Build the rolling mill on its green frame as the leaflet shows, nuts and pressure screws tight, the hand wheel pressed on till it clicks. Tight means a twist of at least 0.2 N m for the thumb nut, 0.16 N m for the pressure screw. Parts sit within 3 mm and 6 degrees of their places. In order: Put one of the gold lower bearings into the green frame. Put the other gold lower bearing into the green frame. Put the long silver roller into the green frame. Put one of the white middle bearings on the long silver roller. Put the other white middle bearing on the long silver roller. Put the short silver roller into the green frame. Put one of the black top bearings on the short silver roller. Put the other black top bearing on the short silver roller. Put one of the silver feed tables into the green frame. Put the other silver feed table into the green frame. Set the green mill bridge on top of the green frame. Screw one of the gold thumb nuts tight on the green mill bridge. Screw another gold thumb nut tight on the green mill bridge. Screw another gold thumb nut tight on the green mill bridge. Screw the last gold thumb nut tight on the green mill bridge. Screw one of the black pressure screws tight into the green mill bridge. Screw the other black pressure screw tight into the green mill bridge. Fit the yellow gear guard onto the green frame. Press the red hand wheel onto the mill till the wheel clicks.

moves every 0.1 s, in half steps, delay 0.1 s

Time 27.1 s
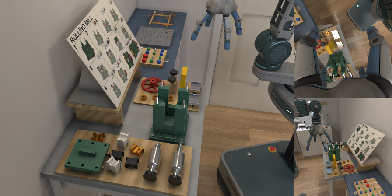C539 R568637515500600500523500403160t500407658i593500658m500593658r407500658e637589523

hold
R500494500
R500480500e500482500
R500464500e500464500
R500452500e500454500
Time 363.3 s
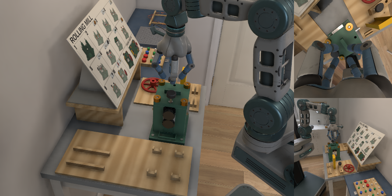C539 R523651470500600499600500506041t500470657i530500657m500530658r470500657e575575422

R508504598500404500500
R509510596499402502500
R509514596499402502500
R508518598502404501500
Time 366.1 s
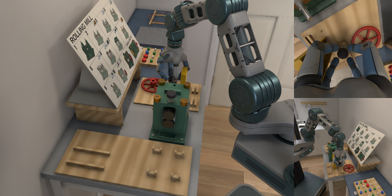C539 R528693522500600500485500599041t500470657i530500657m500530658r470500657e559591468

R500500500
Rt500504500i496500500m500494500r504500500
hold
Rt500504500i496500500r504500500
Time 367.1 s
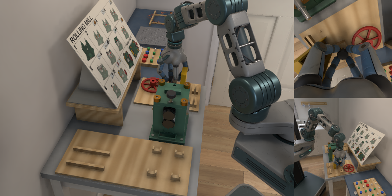C539 R528694522500600500485500599031t500474657i525500658m500524658r474500657e559591468

Rt500505498r507500497
Rr507500497
Rt500505498i492500497r508500497
R500492500
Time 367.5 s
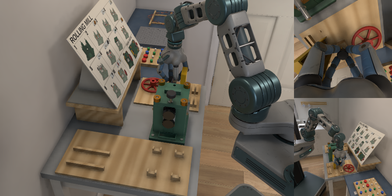C539 R528694522500600500485500599029t500475657i524500657m500523657r476500657e559591468

R500476500t500506498m500490496
R500464500
R500458500i491500497r509500497
R500466500i491500496r509500496
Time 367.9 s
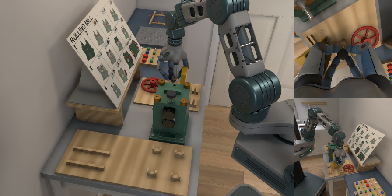C539 R528690522500600500485500599029t500475657i524500657m500523657r476500657e560589467

Rm500489495
Ri490500496
R500500500t500507497
hold
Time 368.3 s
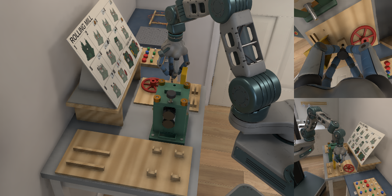C539 R528685522500600500485500599029t500475657i524500657m500523657r476500657e561588466

R502496501m500488495r510500496
R500478500i489500495
R500458500
R500442496500494500500
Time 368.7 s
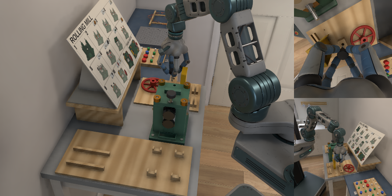C539 R528682522500600500485500599029t500475657i524500657m500523657r476500657e561587465

R499436493500482500500e509488475
R496442479500454500500
R495452463498426499500
R495462458499408497500
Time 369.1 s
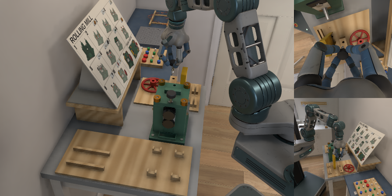C539 R528670518499600500462499593029t500475657i524500657m500523657r476500657e563584460

R495470463500402500500
R497474463500400500500
R499474464500398500500
R499474464500398500500
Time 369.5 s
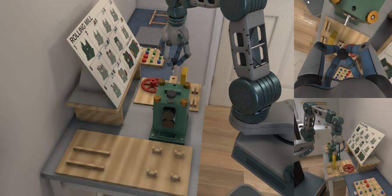C539 R527664510499600500411499545029t500475657i524500657m500523657r476500657e566580453

R499476462499398497500
R499480462499398497500e508492468
R499482462500398500500
R499484462500398500500
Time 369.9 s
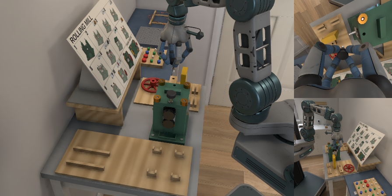C539 R527659502500600500404500472029t500475657i524500657m500523657r476500657e568577446

R501486463501398498500
R501490463499400497500
R502492461498400499500
R501494463498398499500i489499495r511499495
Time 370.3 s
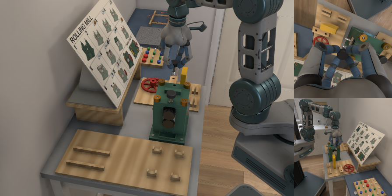C539 R527656494500600500449500414029t500475657i524500657m500523657r476500657e572575441

R502498466500398500500e512496474
R501504463500400500500
R500508461500404500500
R501510468500422500500
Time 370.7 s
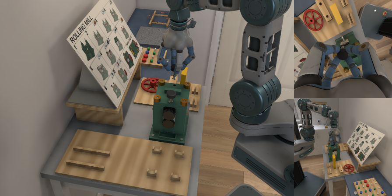C539 R527656486500600500520500402029t500475657i524500657m500523657r476500657e575574435

R502510477500446500500
R500506485500472500500
R500502496500490500500
R500500500
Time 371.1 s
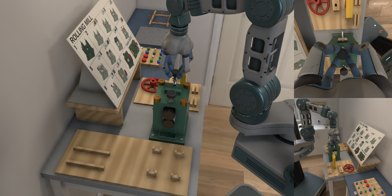C539 R527658482500600501552501415029t500475657i524500657m500523657r476500657e577574433

hold
hold
R500506500
R500512500
R501514498
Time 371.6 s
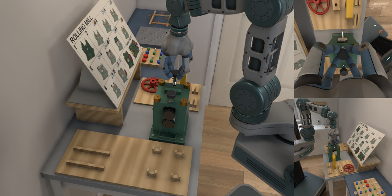C539 R527659482500600501552500415029t500475657i524500657m500523657r476500657e577574433

R501514498
R500512500
R500510500
R502506501
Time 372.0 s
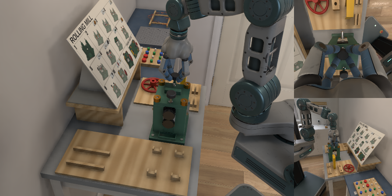C539 R527662481500600500552500415029t500475657i524500657m500523657r476500657e576574433

Ri489499495r511499495
R500502500i489499495r511499495
Ri489499495r511499495
Ri489499495r511499495
R500502500501526498500i489499495r511499495
R500500500501574498500i489499495r510499495
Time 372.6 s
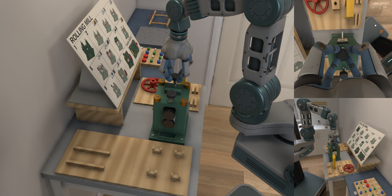C539 R527662481500600501550500414029t500475657i524500657m500523657r476500657e576574434

R499500502500608500500i489499495r511499495
R499502502500620500500i489499495r511499496
R499500502500622500500i489499495r511499496e488504492
R499500502500624500500i489499495r511499496
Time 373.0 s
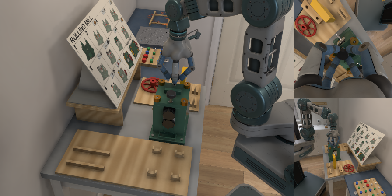C539 R527663481501600500476500403029t500475657i524500657m500523657r476500656e575574433

R498500504500624500500i489499495r511499495
R500500504500622500500i489499495r511499495
R500500504500622500500i489499495r510499495
R500500504500622500500i489499495r510499496
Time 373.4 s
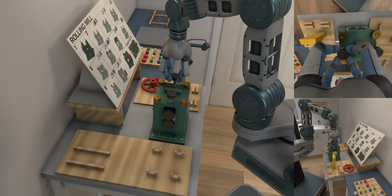C539 R527663482500600499409500458029t500475657i524500657m500523657r476500656e573575432

R500500504500622500500i489498495r510498496
R500500504500624500500i489498495r510498496
R502500505500624500500i489498495r510498496
R502500505500622500500i489498495r510498496
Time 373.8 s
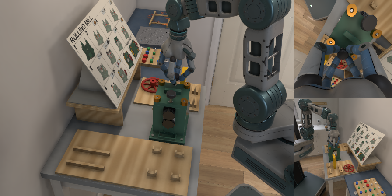C539 R527663482500600499411500545029t500475657i524500657m500523657r476500656e573575432

R503500503500622500500i488498495r510498496
R503500503500622500500i489498495r510498496
R503500503500622500500i489498495r510498496
R503500503500624500500i489498495r510498496
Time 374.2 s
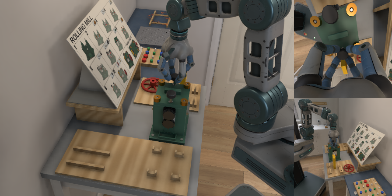C539 R527663482499600499479500598029t500475657i524500657m500523657r476500656e573575431

R504500502500624500500i489498495r510498496e498506490
R504500502500622500500i489498495m500489495r510498496
R504500502502622501500i489498495r510498495
R502500501500622500500i489498495r510498496
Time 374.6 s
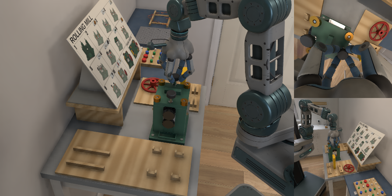C539 R527663482499600500563500577029t500475657i524500657m500523657r476500657e573576430

R503500499500624500500i489498495r510498495
R500500500500624500500t500508497i489498495r510498496
R500500500500622500500t500504499i494499498m500494498r505499498
R500500500500622500500t500499500i501500500m500499500r501500500
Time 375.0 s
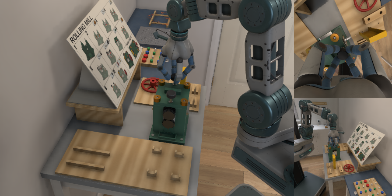C539 R527663482500600500600500498029t500475657i524500657m500523657r476500656e573576429

R500500500500568500500t500498500i502500500m500502500r498500500
R502500501500474500500t500498500i502500500
R501500503500404500500
R501500503502380501500
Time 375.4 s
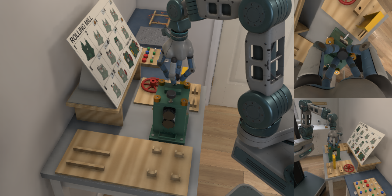C539 R527663482500600500598500478033t500473657i526500657m500525657r473500657e573576429

R502500501502376501500e499502497
R500498500500378500500t500501500
R500500500500378500500
R498500504500378500500
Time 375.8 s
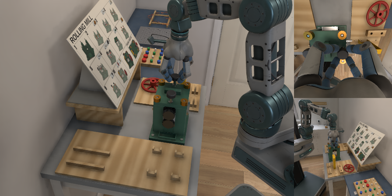C539 R527663482499600500578501563033t500473657i527500657m500525657r473500657e573576429

R499500502500378500500
R500500500500378500500t500501499
R499500502500378500500
R499500502500378500500
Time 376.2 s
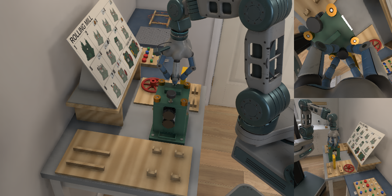C539 R527663482499600500499500600033t500473657i527500657m500525657r473500657e573575430

R500500500500378500500
R500500500500378500500
R500500500500378500500t500501500e496502500
R498500499500378500500
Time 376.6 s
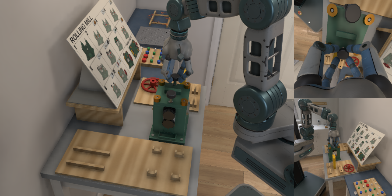C539 R527663482499600499421500562033t500473657i527500657m500525657r473500657e573575431

R499500497500378500500
R499500502501378498500
R500500500500378500500
R499498497500378500500
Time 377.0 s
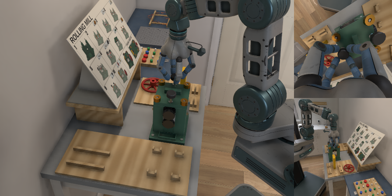C539 R527663482501600499403500477033t500473657i527500657m500525657r473500657e573575432

R501498498502378501500
R501500498500378500500
R501500498500378500500
R502500501500378500500e503500499
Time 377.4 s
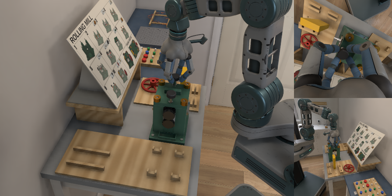C539 R527663481501600500457500410033t500473657i527500657m500525657r473500657e574574433

R502500501500376500500t500498501i496500500m500495500r503500501
R503500499500378500500m500499500
R502500501500404500500i496500501r504500501
R500500500500452500500t500501500i499500500m500497499r502500499
